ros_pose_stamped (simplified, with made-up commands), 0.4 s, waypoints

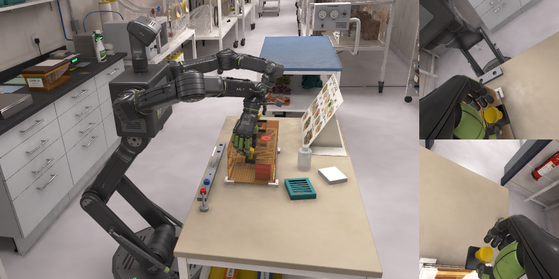R 494 -184 1000, 6 16 -98, -36 -92 -17, 37, tips 15 20 124, 22 72 125, 4 72 125, -13 73 122, -27 75 109. L 495 176 997, 17 2 -99, 97 15 17, 38, tips 15 -20 124, 21 -73 125, 4 -73 125, -12 -73 122, -28 -75 109. Base. Camera 608 -1459 1665, -19 88 -44, 98 18 -5
right_pose: {position: {x: 0.4939, y: -0.1842, z: 0.9995}, orientation: {x: -0.978, y: 0.188, z: -0.016, w: 0.085}}
right_gripper: {position: 0.0370}
right_thumb: {thumb_x: 0.0154, thumb_y: 0.0202, thumb_z: 0.1236}
right_index: {index_x: 0.0218, index_y: 0.0721, index_z: 0.1250}
right_middle: {middle_x: 0.0037, middle_y: 0.0724, middle_z: 0.1247}
right_ring: {ring_x: -0.0127, ring_y: 0.0730, ring_z: 0.1220}
right_little: {little_x: -0.0273, little_y: 0.0746, little_z: 0.1095}
left_pose: {position: {x: 0.4952, y: 0.1763, z: 0.9972}, orientation: {x: 0.649, y: 0.756, z: 0.064, w: 0.056}}
left_gripper: {position: 0.0382}
left_thumb: {thumb_x: 0.0154, thumb_y: -0.0197, thumb_z: 0.1237}
left_index: {index_x: 0.0214, index_y: -0.0726, index_z: 0.1249}
left_middle: {middle_x: 0.0039, middle_y: -0.0732, middle_z: 0.1248}
left_ring: {ring_x: -0.0124, ring_y: -0.0731, ring_z: 0.1216}
left_little: {little_x: -0.0281, little_y: -0.0749, little_z: 0.1092}
base: {forward: 0.0000, left: 0.0000, turn_left: 0.000}

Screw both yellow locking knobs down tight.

right_pose: {position: {x: 0.4943, y: -0.1826, z: 0.9990}, orientation: {x: -0.994, y: -0.073, z: 0.008, w: 0.077}}
right_gripper: {position: 0.0375}
right_thumb: {thumb_x: 0.0154, thumb_y: 0.0202, thumb_z: 0.1247}
right_index: {index_x: 0.0210, index_y: 0.0728, index_z: 0.1250}
right_middle: {middle_x: 0.0037, middle_y: 0.0726, middle_z: 0.1247}
right_ring: {ring_x: -0.0127, ring_y: 0.0741, ring_z: 0.1219}
right_little: {little_x: -0.0273, little_y: 0.0752, little_z: 0.1094}
left_pose: {position: {x: 0.4946, y: 0.1746, z: 0.9967}, orientation: {x: 0.467, y: 0.881, z: 0.067, w: 0.033}}
left_gripper: {position: 0.0372}
left_thumb: {thumb_x: 0.0154, thumb_y: -0.0207, thumb_z: 0.1247}
left_index: {index_x: 0.0214, index_y: -0.0732, index_z: 0.1249}
left_middle: {middle_x: 0.0039, middle_y: -0.0731, middle_z: 0.1248}
left_ring: {ring_x: -0.0124, ring_y: -0.0736, ring_z: 0.1216}
left_little: {little_x: -0.0280, little_y: -0.0755, little_z: 0.1091}
base: {forward: 0.0000, left: 0.0001, turn_left: 0.001}
